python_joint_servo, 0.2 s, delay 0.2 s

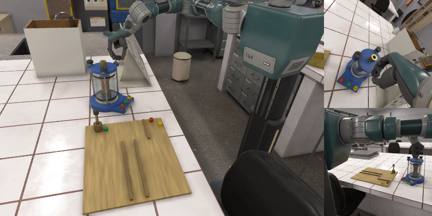R joints 76 94 -78 116 55 -73 70, 449 -466 250, 0 0 -100, 75 -66 0, 21, tips 15 26 124, 24 63 126, 7 61 125, -10 42 56, -22 42 51. Torso joints 813. Base. Camera 785 511 644, -43 -72 -55, -87 49 4
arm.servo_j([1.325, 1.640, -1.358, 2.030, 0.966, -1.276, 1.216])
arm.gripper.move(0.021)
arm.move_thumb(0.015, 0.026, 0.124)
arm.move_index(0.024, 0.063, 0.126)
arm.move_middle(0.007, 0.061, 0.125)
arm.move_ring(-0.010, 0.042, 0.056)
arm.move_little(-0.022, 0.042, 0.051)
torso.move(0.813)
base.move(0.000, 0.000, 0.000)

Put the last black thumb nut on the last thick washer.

arm.servo_j([1.305, 1.638, -1.350, 1.941, 0.945, -1.318, 1.300])
arm.gripper.move(0.006)
arm.move_thumb(0.017, 0.041, 0.120)
arm.move_index(0.023, 0.055, 0.123)
arm.move_middle(0.006, 0.055, 0.123)
arm.move_ring(-0.011, 0.042, 0.056)
arm.move_little(-0.021, 0.042, 0.051)
